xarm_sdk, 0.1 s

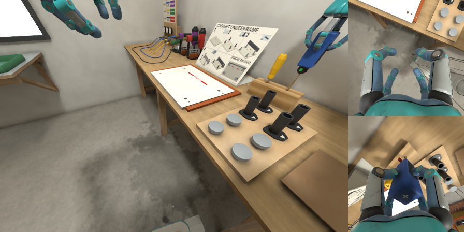R 463 -615 241, -1 -2 -100, -29 96 -2, 34, tips 0 -24 121, 23 0 122, 0 24 122, -25 0 122. L 446 38 316, 25 -35 -90, -24 -92 30, 55, tips 0 34 123, 34 0 123, 0 -34 123, -34 0 123. Base. Head -15 42. Camera 157 -22 326, 72 -19 -67, -26 -97 0
right.set_servo_cartesian([463.1, -615.1, 241.1, -178.8, -1.0, -163.2])
right.set_gripper_position(232)
right.move_thumb(0.0, -23.9, 121.4)
right.move_index(22.7, 0.0, 122.2)
right.move_middle(0.0, 23.9, 121.7)
right.move_ring(-25.2, 0.0, 121.7)
left.set_servo_cartesian([446.3, 38.1, 315.9, 161.9, -18.3, -8.7])
left.set_gripper_position(372)
left.move_thumb(0.0, 34.3, 122.7)
left.move_index(34.2, 0.0, 123.3)
left.move_middle(0.0, -34.3, 122.9)
left.move_ring(-33.9, 0.0, 123.3)
base.move(0.0, 0.0, 0.0)
head.move(-15.0, 42.0)

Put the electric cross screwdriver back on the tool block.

right.set_servo_cartesian([462.7, -614.8, 221.9, -178.8, -0.9, -163.2])
right.set_gripper_position(134)
right.move_thumb(-0.5, 11.7, 94.2)
right.move_index(-23.3, 3.0, 76.3)
right.move_middle(-3.0, -25.1, 71.7)
right.move_ring(23.8, 3.0, 72.7)
left.set_servo_cartesian([445.8, 38.3, 316.0, 161.9, -18.3, -8.7])
left.move_thumb(0.0, 35.1, 122.4)
left.move_index(34.5, 0.0, 123.3)
left.move_middle(0.0, -34.6, 122.9)
left.move_ring(-35.0, 0.0, 122.8)
head.move(-14.8, 42.0)
